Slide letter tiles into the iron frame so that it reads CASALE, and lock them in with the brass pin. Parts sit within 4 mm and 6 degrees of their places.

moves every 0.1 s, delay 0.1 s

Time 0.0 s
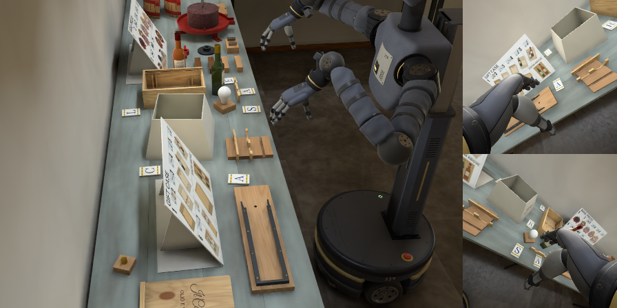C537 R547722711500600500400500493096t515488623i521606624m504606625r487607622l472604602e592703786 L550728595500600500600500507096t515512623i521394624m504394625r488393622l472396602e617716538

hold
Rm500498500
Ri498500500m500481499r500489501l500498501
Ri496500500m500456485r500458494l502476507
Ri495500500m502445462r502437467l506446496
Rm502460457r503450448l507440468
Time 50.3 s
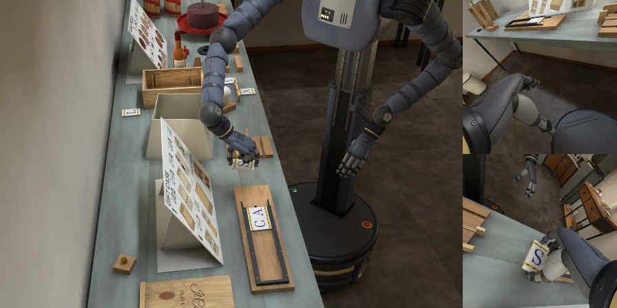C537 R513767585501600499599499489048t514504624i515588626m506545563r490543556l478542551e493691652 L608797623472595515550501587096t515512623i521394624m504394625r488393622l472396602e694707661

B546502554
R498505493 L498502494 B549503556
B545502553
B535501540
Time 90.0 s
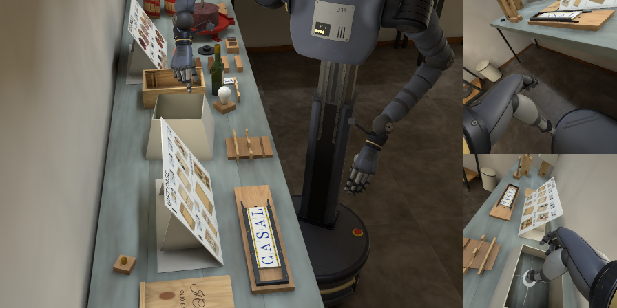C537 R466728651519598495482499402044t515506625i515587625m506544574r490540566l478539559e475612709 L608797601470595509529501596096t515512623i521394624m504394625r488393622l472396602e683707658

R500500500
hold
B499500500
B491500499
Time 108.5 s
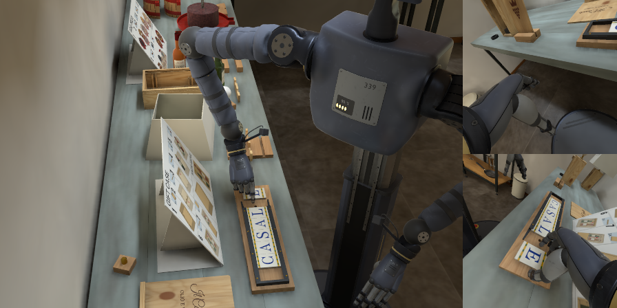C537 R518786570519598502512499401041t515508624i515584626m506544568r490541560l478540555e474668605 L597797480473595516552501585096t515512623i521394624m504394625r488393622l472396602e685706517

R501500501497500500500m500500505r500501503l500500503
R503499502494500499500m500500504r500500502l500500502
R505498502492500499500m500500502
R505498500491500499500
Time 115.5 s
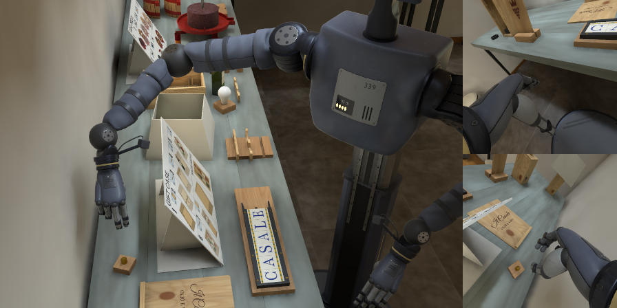C537 R427752496502600500521499402032t515524624i524570625m506571625r490540566l479539560e463673577 L597797480473595516552501585096t515512623i521394624m504394625r488393622l472396602e685706517

R493547498500501501500
R496541499
R499534499
R499524500
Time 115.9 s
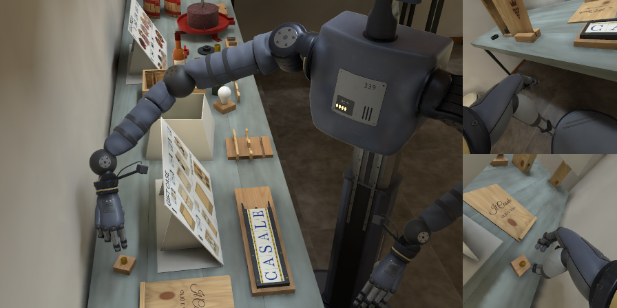C537 R425768496501600500521500402032t515524624i524570625m506571625r490540566l479539560e466683568 L597797480473595516552501585096t515512623i521394624m504394625r488393622l472396602e685707517

R500515500
R500508500
R500503500
hold
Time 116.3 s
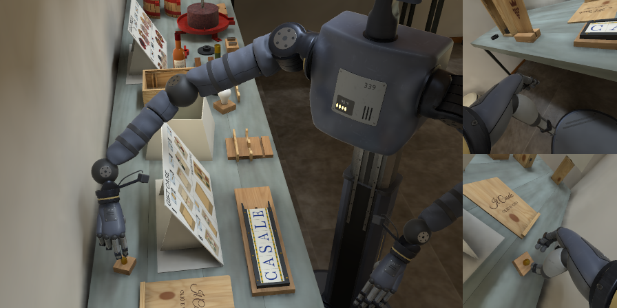C537 R425772496501600500521500402032t515524624i524570625m506571625r490540566l479539560e467686565 L597797480473595516552501585096t515512623i521394624m504394625r488393622l472396602e685707517

hold
R499511503500501501500
R497522506
R498526505
R499525502
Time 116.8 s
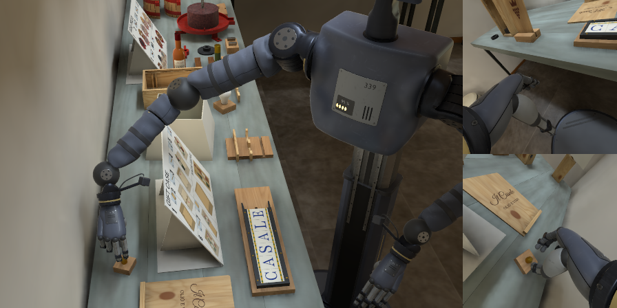C537 R424780498500600500520500402032t515524624i524570625m506571625r490540566l479539560e469691561 L597797480473595516552501585096t515512623i521394624m504394625r488393622l472396602e685707517

R500519500
R501512500
R500506500
hold
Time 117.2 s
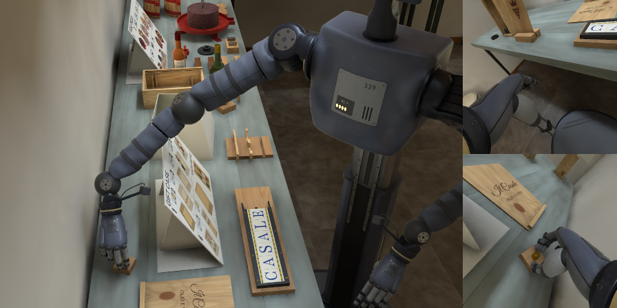C537 R424786498500600500520500402032t515524624i524570625m506571625r490540566l479539560e472695555 L597797480473595516552501585096t515512623i521394624m504394625r488393622l472396602e685707517

hold
Rt500505500i500496500m500496500
Ri500490500m500489500
Rt500505500i500495500
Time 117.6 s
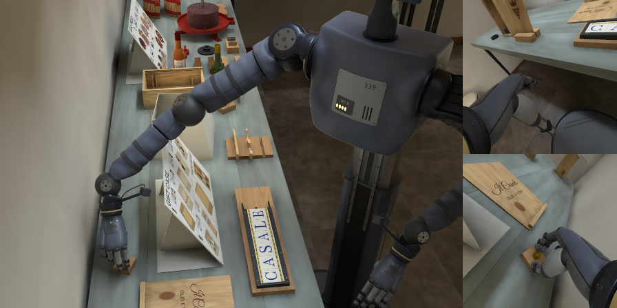C537 R424786498500600500520500402024t515527624i524566626m506566625r490540566l479539560e472695555 L597797480473595516552501585096t515512623i521394624m504394625r488393622l472396602e685707517

Rt500505500i500494500m500495500
Rt500504500m500498500
Rt500504500
Rt500502499i500499499
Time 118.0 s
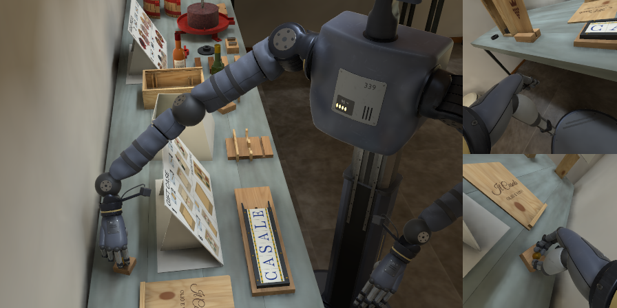C537 R424786498500600500520500402014t515532625i524561626m506560625r490540566l479539560e472695555 L597797480473595516552501585096t515512623i521394624m504394625r488393622l472396602e685707517

Rt501506498i499497499m500497499r500500497l500500498
Rt500503499i499498499m500498499
Rt500504499m500498499r500500497l501500497
Rt500504499i500497499m500497499r500500497
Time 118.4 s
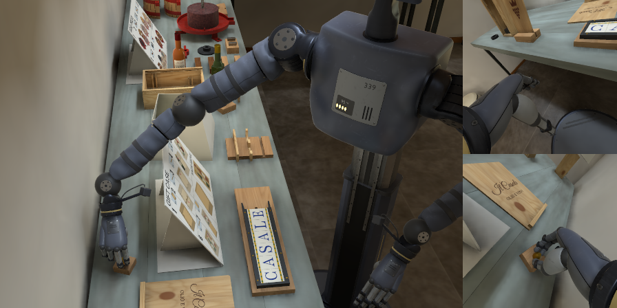C537 R424786498500600500520500402012t515533624i523560625m507559625r490540563l479539558e472695555 L597797480473595516552501585096t515512623i521394624m504394625r488393622l472396602e685707517

Rt500505498r500500497l501501498
Rt501507498i500496499m499496499r500500497l500500498
R500499500r500500497l500500498
R500492500l500500498
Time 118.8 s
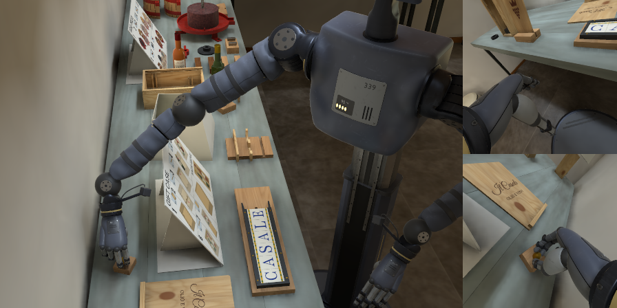C537 R424786498500600500520500402011t515533624i524560625m506558625r490540560l479540555e472695555 L597797480473595516552501585096t515512623i521394624m504394625r488393622l472396602e685707517

R500485500i499496499r500501498l500501498
R500477501r500501498l500501498e489482523
R501470501e488477525
R501460501500500500500e489472529
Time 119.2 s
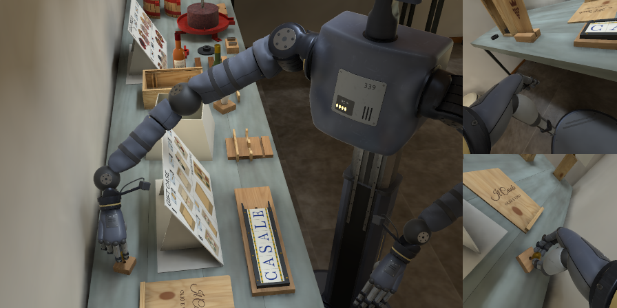C537 R424774498500600500520500402011t515533624i524560625m506558625r490541557l478541552e468688564 L597797480473595516552501585096t515512623i521394624m504394625r488393622l472396602e685707517

R502451501500499500500r499501499l500501499e489469529
R504447503500498500500
R506446504500497500500t500508498i499495498m500496498r500501499l500501499
R507446505500496500500t500509497i499494498r500502499
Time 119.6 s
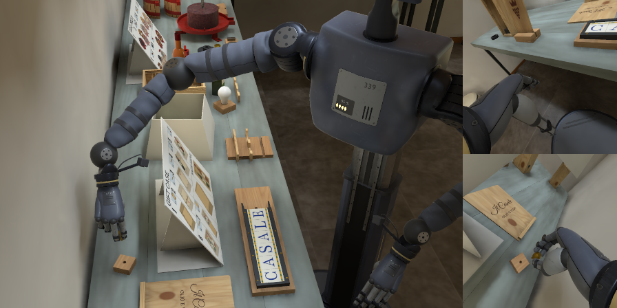C537 R426754499499600500523500403011t515533624i524560625m506558625r490542556l478542551e464674577 L597797480473595516552501585096t515512623i521394624m504394625r488393622l472396602e685706517

R509446507500494499500
R513448509500492499500t501510497
R517450511500491499500
R522453515500489500500
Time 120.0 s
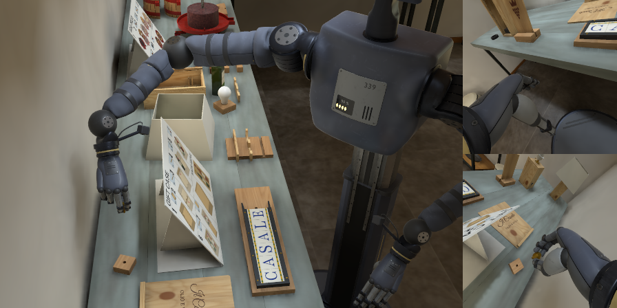C537 R431731503499600500533500406010t515533623i524559625m506558625r490543556l478542551e464664587 L597797480473595516552501585096t515512623i521394624m504394625r488393622l472396602e685706517

R527457518500486500500
R533463521500484499500
R538469523500483499500
R542478524500482499500
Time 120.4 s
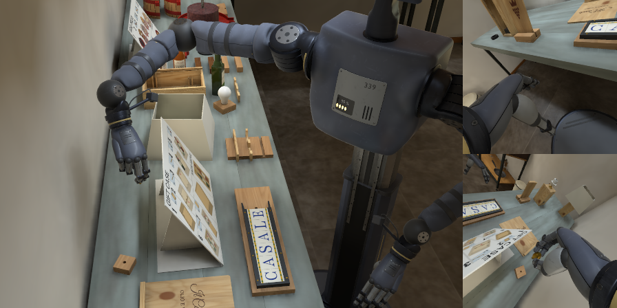C537 R448713514498600499557500418010t515533623i524559625m506558625r490543556l478542551e468656599 L597797480473595516552501585096t515512623i521394624m504394625r488393622l472396602e685706517

R545487524500481499500
R547498524500481499500
R546507524500481499500
R544515523500481499500
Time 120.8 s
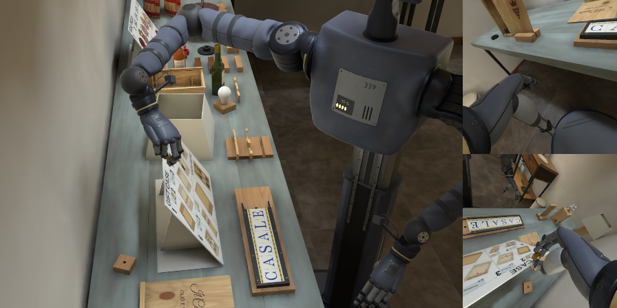C537 R468713524499600499578501437010t515533623i524559625m506558625r490543556l478542551e474650608 L597797480473595516552501585096t515512623i521394624m504394625r488393622l472396602e685706517

R543521522501481499500
R541526521501481499500
R539529520500481499500
R539531519500482499500
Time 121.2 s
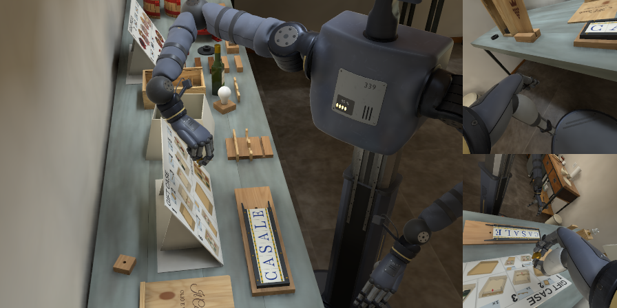C537 R486725534499600500593500462010t515533623i524559625m506558625r490543556l478542551e476648611 L597797480473595516552501585096t515512623i521394624m504394625r488393622l472396602e685706517

R539532520500482500500
R538532520500481500500
R538532519500481499500
R538533518500481499500
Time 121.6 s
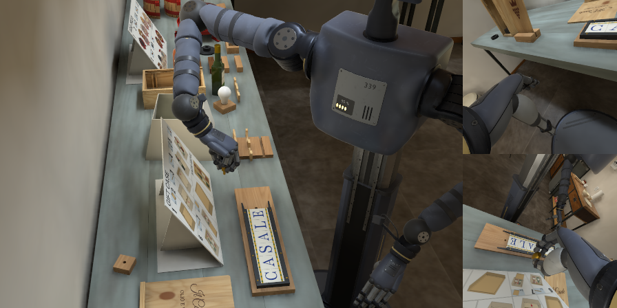C537 R503739542500600499600500490010t515533623i524559625m506558625r490543556l478542551e474651609 L597797480473595516552501585096t515512623i521394624m504394625r488393622l472396602e685706517

R538533519500482500500
R538533519500482500500
R539532519500482500500e492524483
R538532518500482500500
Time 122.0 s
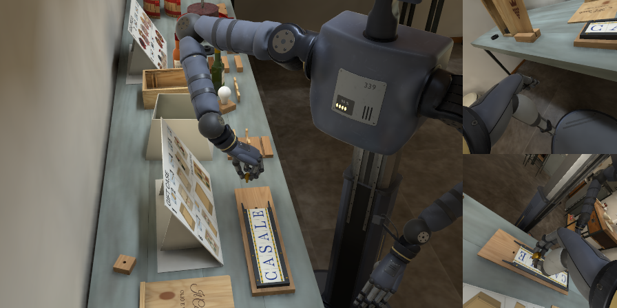C537 R520754551500600499598500518010t515533623i524559625m506558625r490543556l478542551e471660603 L597797480473595516552501585096t515512623i521394624m504394625r488393622l472396602e685707517

R535531517500483500500
R531528515500486500500
R524524512500489500500
R516518509501492500500t500509498m500495498
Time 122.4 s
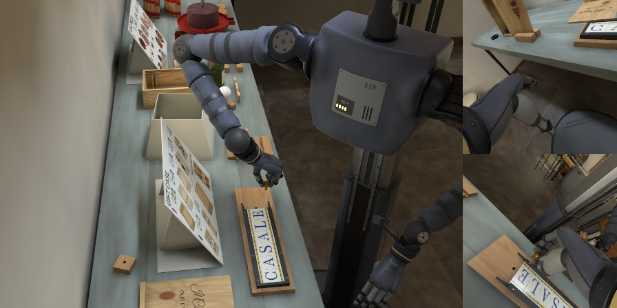C537 R533766557500600499593500538010t515533624i524559625m506558625r490543556l478542551e470673596 L597797480473595516552501585096t515512623i521394624m504394625r488393622l472396602e685707517

R509513505500495500500
R504507502
Rt501508498i499495499m500497499
R500500500t501506499i499496499
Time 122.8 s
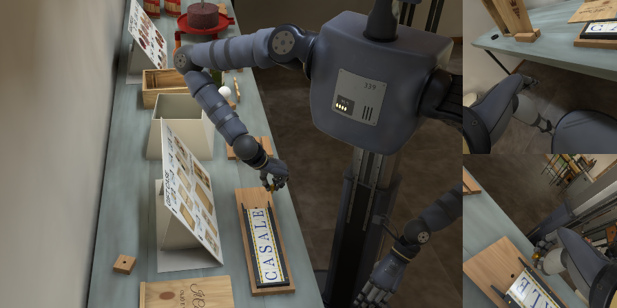C537 R534769558500600499591500541010t514533624i524559625m506558625r490543556l478542551e470677594 L597797480473595516552501585096t515512623i521394624m504394625r488393622l472396602e685707517

R500500500
Rt501505499i499497499m501498499r500499501
Rt500504499r500499502l501499501
R498501499t500503499i499498499m500499499r500499503l501499502
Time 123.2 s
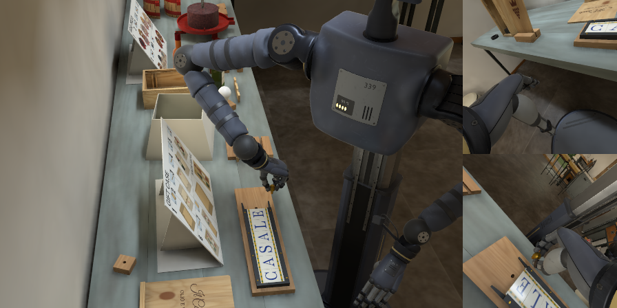C537 R534769558500600499591500540011t514532624i524559625m507558625r490542557l478541552e470677594 L597797480473595516552501585096t515512623i521394624m504394625r488393622l472396602e685707517

R488505497l501499503
R477510495501499500500t500502499i500499500m500499500r500499502
R473515495t501504499i500498500m500499500r500499502
R476518495t501507498i500497499m500497499r500500501
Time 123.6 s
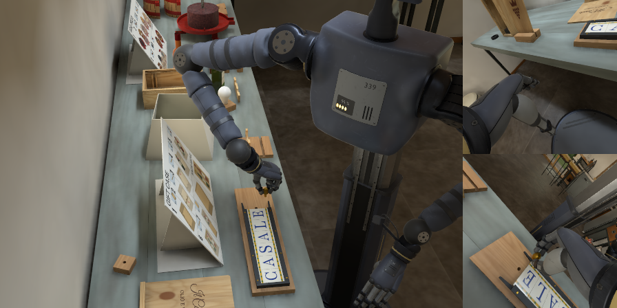C537 R526773556500600500591500541012t514532624i524560626m506559625r490541560l479541554e470677593 L597797480473595516552501585096t515512623i521394624m504394625r488393622l472396602e685707517

R485516497r500501499l500500499
R494512499i499496499r500501498
R499507500m500496499r500501498l500501498
Rt501508498i499495498r500501498
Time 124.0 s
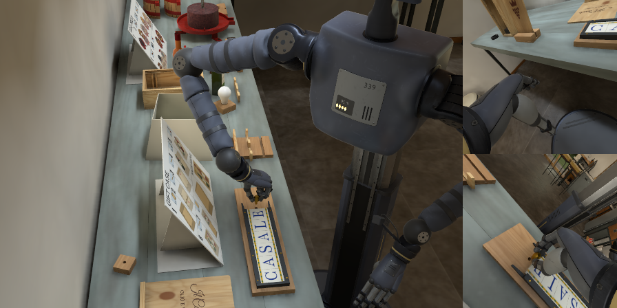C537 R522779555500600500591500541011t515533624i524559626m506558625r490542558l478541553e470679591 L597797480473595516552501585096t515512623i521394624m504394625r488393622l472396602e685707517

R500500500i499495498
Rt500506499i499496499l500500499
Rm500497499
R500500500t500505499m500498499r500499500l501500500
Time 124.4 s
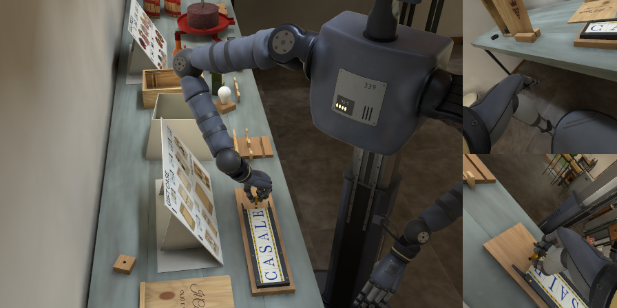C537 R522779555500600500591500541011t515532625i523559625m506558625r490543557l478541552e470679591 L597797480473595516552501585096t515512623i521394624m504394625r488393622l472396602e685707517

Rt500504499i500498499r500499501l501499501
Rr500499502l501499502
Rm500499499l500499502
Rt501503499r500499502l500500502
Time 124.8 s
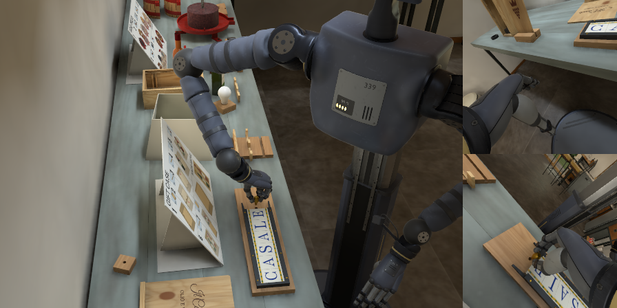C537 R522779556500600500591500541012t515532625i524559625m506558625r490542559l479540554e470679591 L597797480473595516552501585096t515512623i521394624m504394625r488393622l472396602e685707517

R500500500t501502500i500499500r500499503l500500502
R500503500t501503499
R500506500t500505499i499498500
R500507500r499500500
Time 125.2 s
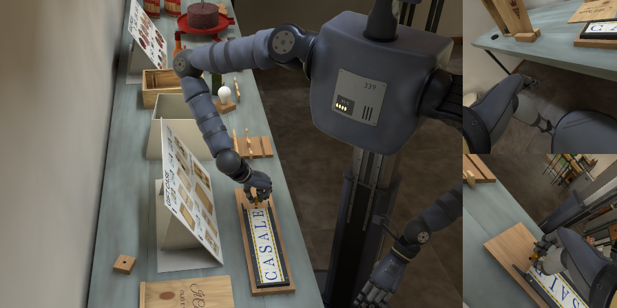C537 R522781556500600500591500541012t515532624i524560626m506558625r490541562l479540555e470679591 L597797480473595516552501585096t515512623i521394624m504394625r488393622l472396602e685707517

R500506500i499497499
R501504500t500504499
R501503500t500503499i500498499
R501503500t500502499
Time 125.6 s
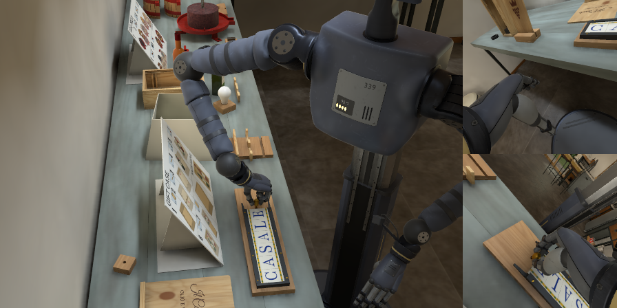C537 R522783555500600500591500541012t515532624i524559625m506558625r490541561l478540555e470681590 L597797480473595516552501585096t515512623i521394624m504394625r488393622l472396602e685707517

R501503500r500500501l500499501
R500502500t501505499
R500502500t501508498i499496499m500497499r500501499l501500499
Rt501510497m500496498r500500497l501501498
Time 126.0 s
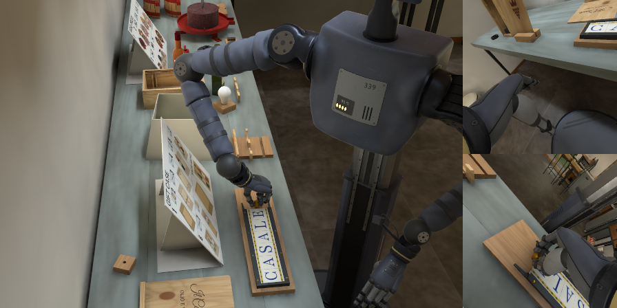C537 R522784555500600500591500541011t515533624i524559625m506558625r490541561l479540555e470682589 L597797480473595516552501585096t515512623i521394624m504394625r488393622l472396602e685707517

Ri499495498r500500497l501501498
Rt501508498r500501497l500501498
Rr500501497l500501498
Rt501509498l500501498
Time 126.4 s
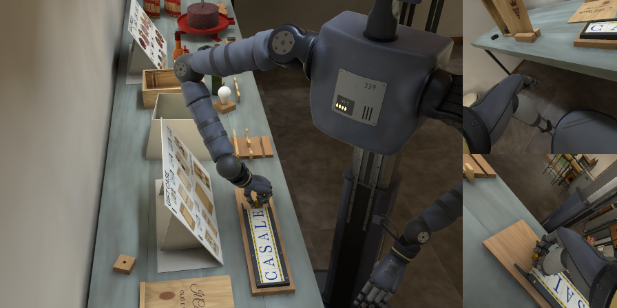C537 R522784555500600500591500541011t515533624i524559625m507558625r490542558l478541553e470682589 L597797480473595516552501585096t515512623i521394624m504394625r488393622l472396602e685707517

hold
Rt501510497i499495499m499496499r500501498l500500499
hold
Rt501508498r500501499
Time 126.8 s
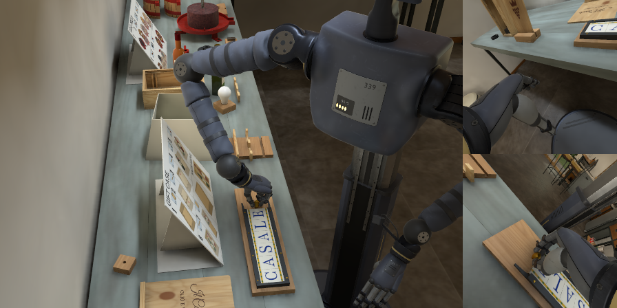C537 R522784555500600500591500541010t515534624i524560626m506558625r490542556l478541551e470682589 L597797480473595516552501585096t515512623i521394624m504394625r488393622l472396602e685707517

R500503500t500506499i499496499
R500506500t500505499m500497499r500500501
R500506500t500504499i499497499m501499499r500500502l501500501
R500505500t500503499i499498499
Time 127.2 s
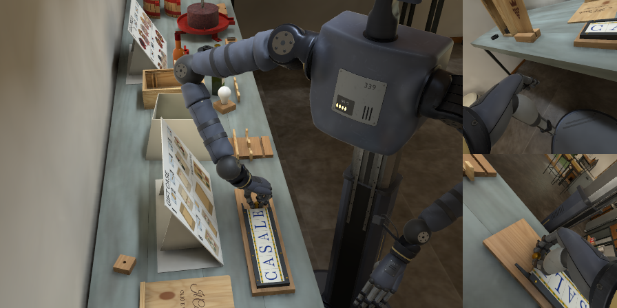C537 R522786556500600500591500541011t515533625i524559626m506558625r490543557l478541552e471683589 L597797480473595516552501585096t515512623i521394624m504394625r488393622l472396602e685707517

Rt500501500i500499500m500499500r500500499l500500501
R500501499t500499500i500501500m499500500l499500499
Rt500498500i500502500m499502500
Rt499497500i500503500m500503500l500500499
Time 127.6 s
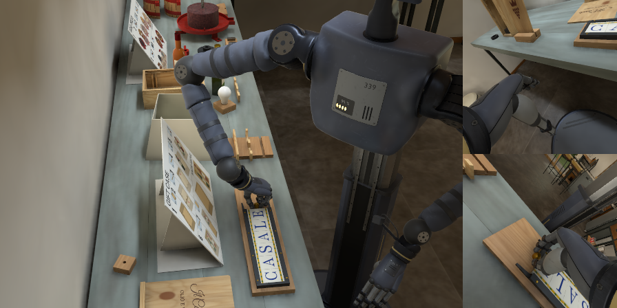C537 R522786555500600500591500541014t516531625i524561626m506559625r490542556l477541551e471683588 L597797480473595516552501585096t515512623i521394624m504394625r488393622l472396602e685707517

Rt499495500i500504500m500505500
Rt499493500i500506500m500507500r500499504l501498503
Rt499492500l501499503
Rt498493500r500499507l501499505
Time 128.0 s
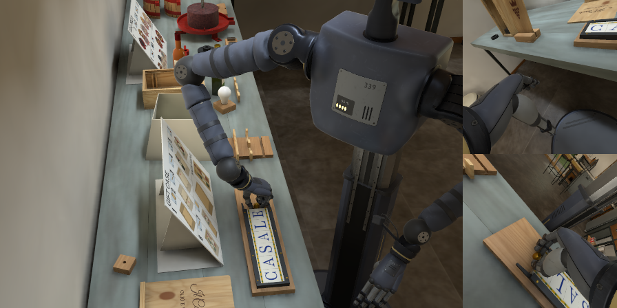C537 R522787556500600500591500541025t517527624i524567626m506566625r490541560l478540554e471683588 L597797480473595516552501585096t515512623i521394624m504394625r488393622l472396602e685707517

Rm501501500r500499505
Rt497495500r500499505
Rt496496500r500500502l500500502
Rr500500502
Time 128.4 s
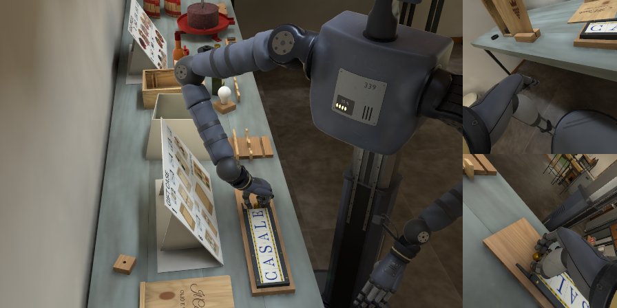C537 R522787556500600500591500541027t516525624i524568626m507567625r490540566l478540558e471683588 L597797480473595516552501585096t515512623i521394624m504394625r488393622l472396602e685707517

Rl500500502
Rt496497501
R500498499
R500489499t495497501l501499501
R499479498t495492500i500505500m500506500
R500470499t496490500i500507500m500508501
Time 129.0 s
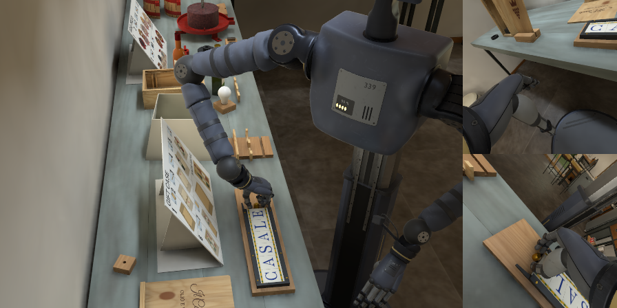C537 R522783555500600500591500541030t514523625i524568626m507567625r490540566l479539559e470681590 L597797480473595516552501585096t515512623i521394624m504394625r488393622l472396602e685707517

R501465501t502496500m500506500
R500467501t503501500
R500473500
R500481500
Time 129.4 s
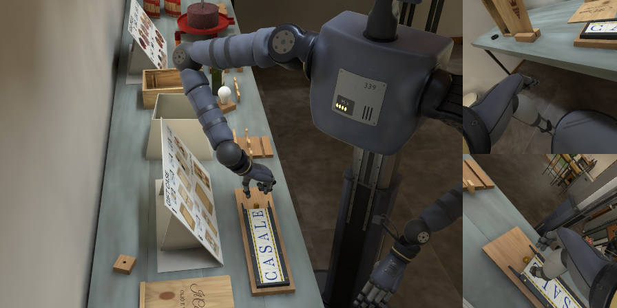C537 R522769555500600500591500541042t514518625i524574626m507574625r490540566l479539560e469672595 L597797480473595516552501585096t515512623i521394624m504394625r488393622l472396602e685707517

R500487500t501501500
R500493500
R500497500
hold
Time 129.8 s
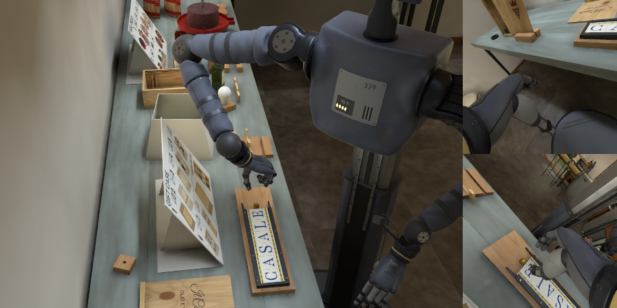C537 R522764555500600500591500541041t515519625i524575626m507574625r490540566l479539560e469670597 L597797480473595516552501585096t515512623i521394624m504394625r488393622l472396602e685707517

hold
hold
hold
hold
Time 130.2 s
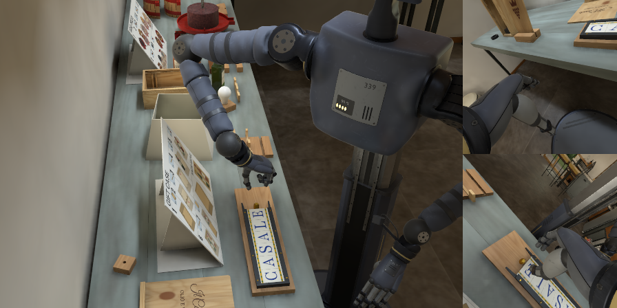C537 R522764555500600500591500541041t515519625i524575626m507574625r490540566l479539560e470670597 L597797480473595516552501585096t515512623i521394624m504394625r488393622l472396602e685707517

hold
hold
hold
hold
